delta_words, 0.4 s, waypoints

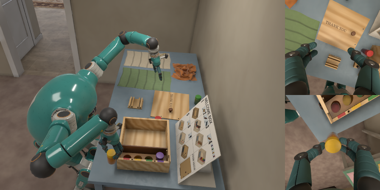R -112 890 660, 0 100 0, 88 0 -48, 34, tips 0 -26 145, 12 25 147, -12 25 147. L 140 855 1270, 25 97 6, 20 1 -98, 80, tips 0 49 145, 12 -48 147, -12 -48 147. Base. Camera 1090, 2 63 77, 100 -4 0

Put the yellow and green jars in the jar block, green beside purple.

R left 14 near 24 tipaway 0 close 15t500514496i500490498m500488497 L left 1 close 1t500500500i500499500m500500499 B509526500
